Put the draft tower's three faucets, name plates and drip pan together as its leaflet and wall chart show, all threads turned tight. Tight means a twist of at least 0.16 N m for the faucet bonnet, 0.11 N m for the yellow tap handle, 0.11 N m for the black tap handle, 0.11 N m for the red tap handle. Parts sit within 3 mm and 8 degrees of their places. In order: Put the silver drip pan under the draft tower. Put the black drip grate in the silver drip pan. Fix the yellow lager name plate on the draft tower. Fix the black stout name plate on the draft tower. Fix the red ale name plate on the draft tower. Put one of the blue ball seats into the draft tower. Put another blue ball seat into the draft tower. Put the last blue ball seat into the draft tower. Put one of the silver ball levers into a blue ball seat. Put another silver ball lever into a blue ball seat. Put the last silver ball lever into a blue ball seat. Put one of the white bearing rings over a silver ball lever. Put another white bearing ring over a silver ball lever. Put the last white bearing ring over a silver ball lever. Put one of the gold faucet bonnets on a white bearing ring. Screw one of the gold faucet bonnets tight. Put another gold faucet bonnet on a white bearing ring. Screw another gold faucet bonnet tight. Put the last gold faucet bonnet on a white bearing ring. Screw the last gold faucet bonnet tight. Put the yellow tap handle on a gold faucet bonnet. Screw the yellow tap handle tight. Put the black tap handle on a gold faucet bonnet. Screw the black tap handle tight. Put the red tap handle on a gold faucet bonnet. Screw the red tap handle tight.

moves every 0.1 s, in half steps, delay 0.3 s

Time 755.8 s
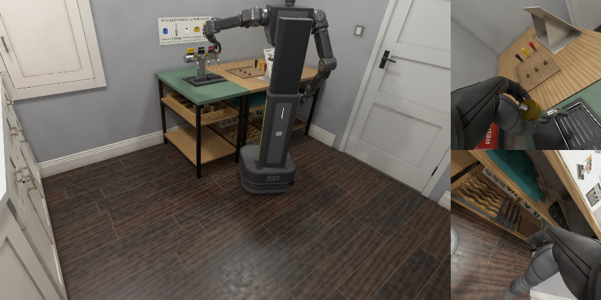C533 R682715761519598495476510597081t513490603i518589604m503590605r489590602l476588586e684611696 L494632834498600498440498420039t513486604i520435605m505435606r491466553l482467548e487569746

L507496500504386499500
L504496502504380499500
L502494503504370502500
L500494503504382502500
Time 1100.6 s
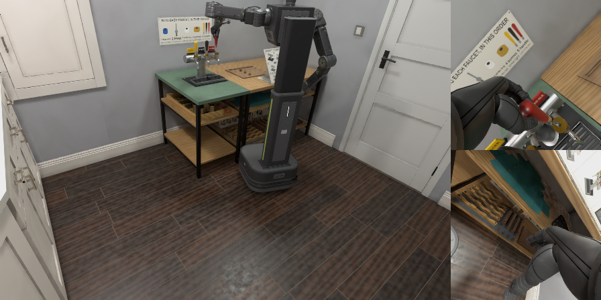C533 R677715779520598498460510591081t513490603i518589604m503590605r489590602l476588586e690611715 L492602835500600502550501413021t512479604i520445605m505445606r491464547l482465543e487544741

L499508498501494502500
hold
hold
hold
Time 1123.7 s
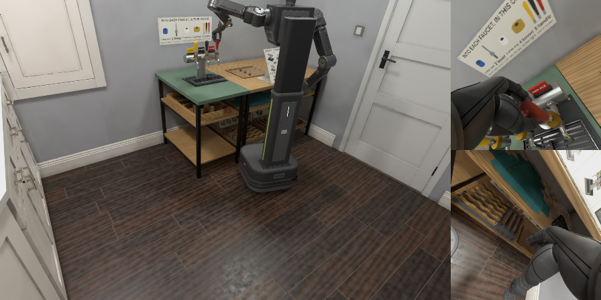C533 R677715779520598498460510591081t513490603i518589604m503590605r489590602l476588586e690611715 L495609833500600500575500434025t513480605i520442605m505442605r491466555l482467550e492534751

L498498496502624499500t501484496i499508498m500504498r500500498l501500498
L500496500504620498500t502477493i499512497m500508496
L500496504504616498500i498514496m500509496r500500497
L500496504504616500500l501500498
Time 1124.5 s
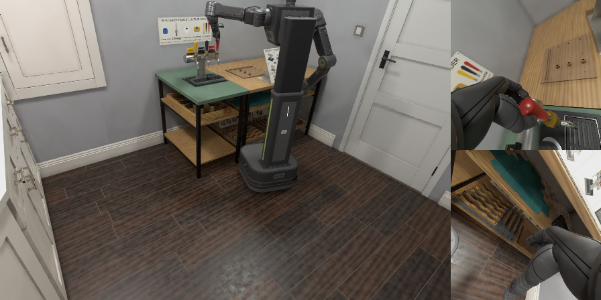C533 R677715779520598498460510591081t513490603i518589604m503590605r489590602l476588586e690611715 L494609833499600497468497405020t513477604i520442605m505446604r491466553l483467547e487544741

L509496500502594495500m500506498r500500498l500500498e544518585
L508496498
hold
Lm500507497r500499498l500499499
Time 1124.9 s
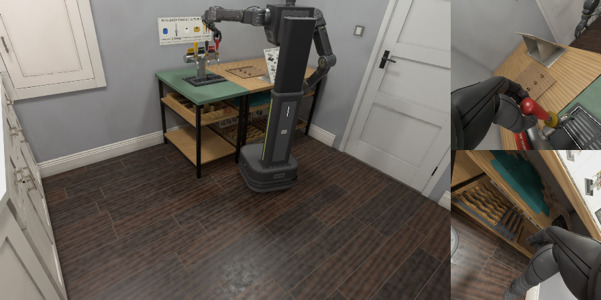C533 R677715779520598498460510591081t513490603i518589604m503590605r489590602l476588586e690611715 L494609834500600500411500455020t513477604i520442605m505447604r492466550l482467545e492551754

Lt500487496i499511497m500504498
hold
Lr500499499
Lt501494499i499505499m500502500
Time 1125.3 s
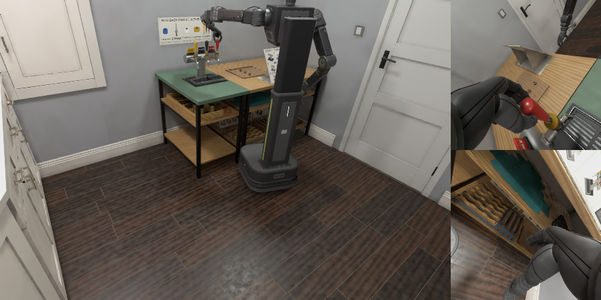C533 R677715779520598498460510591081t513490603i518589604m503590605r489590602l476588586e690611715 L495609834500600500406500467020t513477604i520441605m505446604r492466548l482466544e495552760

Lt501500500i499500500m500500501r500500501
Lt500501500i500499500m500499500r500501501
Lt500501500i500498500m500498500
Lt500501500i500498500m500497500
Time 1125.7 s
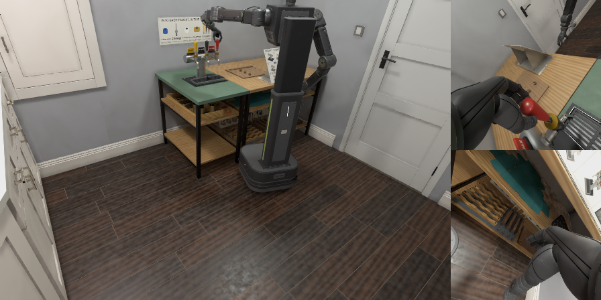C533 R677715779520598498460510591081t513490603i518589604m503590605r489590602l476588586e690611715 L495609834500600500406500467022t513478604i520441605m505446605r492465547l482466543e495552760

Lt500502500i500496500m500496500
Lt500506500i500495500m500493500r500500502l500501503
Li500498500
Lm501496500r500500505
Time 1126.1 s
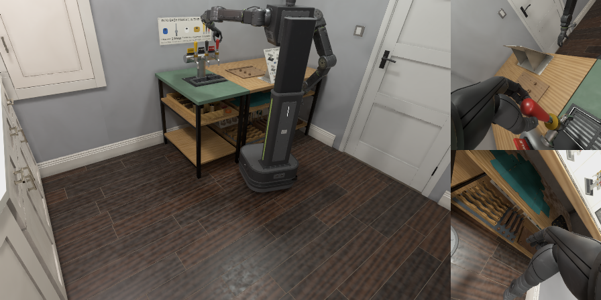C533 R677715779520598498460510591081t513490603i518589604m503590605r489590602l476588586e690611715 L495609834500600500406500467026t513480604i520439606m505443605r492466548l482466543e495552760

Ll501500504
L502498499501472502500r500500504
L499498498501426502500r500500502
L498498496501388502500l500500501e452474399
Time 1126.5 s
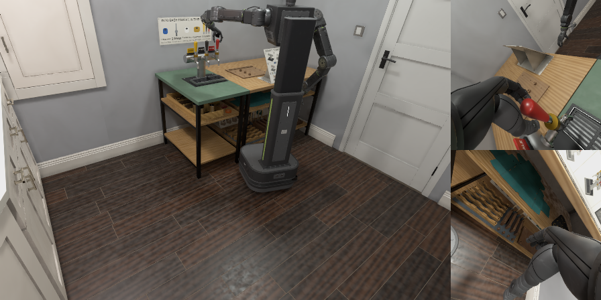C533 R677715779520598498460510591081t513490603i518589604m503590605r489590602l476588586e690611715 L495609834500600500406500467036t513485604i520436606m505437605r492466553l482467547e495552760

L499496494501366502500r500500501
L502496495502366499500
L506496499505374497500
L507496501505384497500
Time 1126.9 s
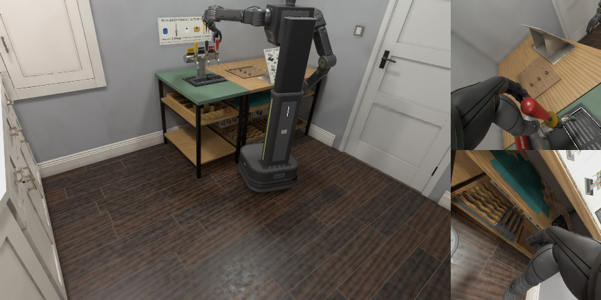C533 R677715779520598498460510591081t513490603i518589604m503590605r489590602l476588586e690611715 L494609834498600498428498431036t513485604i520436606m506436605r492466555l482467550e490550752

L509496500504386500500e497484486
L505494502504382500500e502498508
L503494501504374503500
L501494502505366504500
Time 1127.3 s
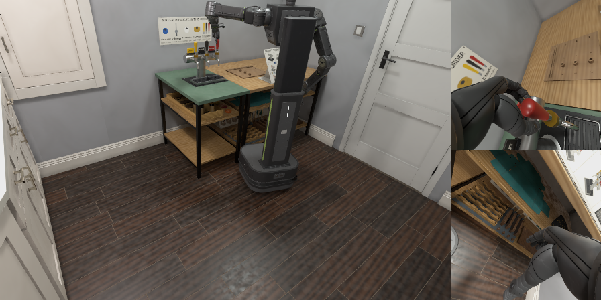C533 R677715779520598498460510591081t513490603i518589604m503590605r489590602l476588586e690611715 L494609833500600498493498400036t513485604i520436606m506436605r492466555l482467550e487544741

L501494502505392504500
L501496502505436504500
hold
L501498497
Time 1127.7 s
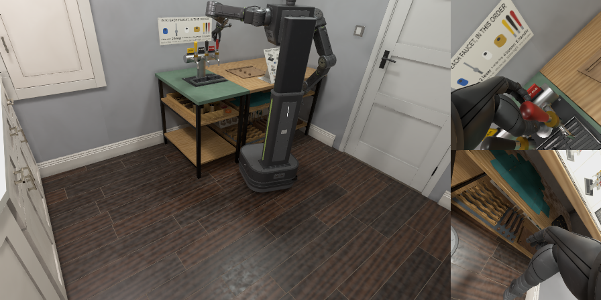C533 R677715779520598498460510591081t513490603i518589604m503590605r489590602l476588586e690611715 L495609833501600499561498421036t513485604i520436606m506436605r492466555l482467550e488543744

hold
hold
hold
hold
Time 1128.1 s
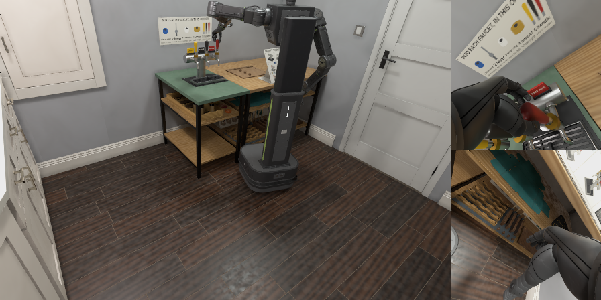C533 R677715779520598498460510591081t513490603i518589604m503590605r490590602l476588586e690611715 L495609834500600501575500434037t513485604i520436606m506436605r492466555l482467550e489544748

L501500497
L501500497
hold
hold
L503500496t500499500i500502500m500501500
